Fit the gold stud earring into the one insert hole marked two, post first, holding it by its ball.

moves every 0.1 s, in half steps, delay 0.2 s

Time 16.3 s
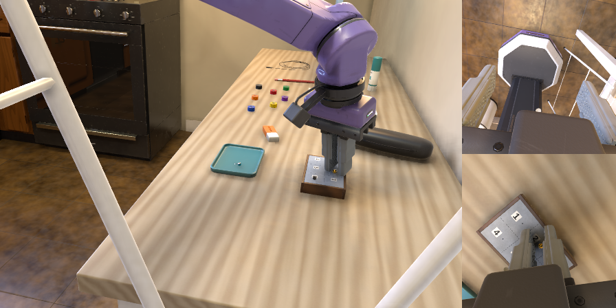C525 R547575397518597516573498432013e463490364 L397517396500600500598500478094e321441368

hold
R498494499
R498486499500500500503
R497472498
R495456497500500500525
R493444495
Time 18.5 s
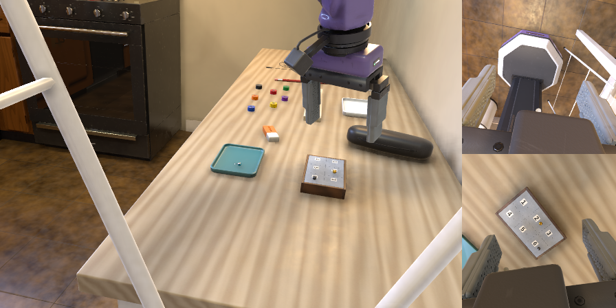C525 R546556396518597516573498432094e459479363 L397517396500600500598500478094e321441368

done
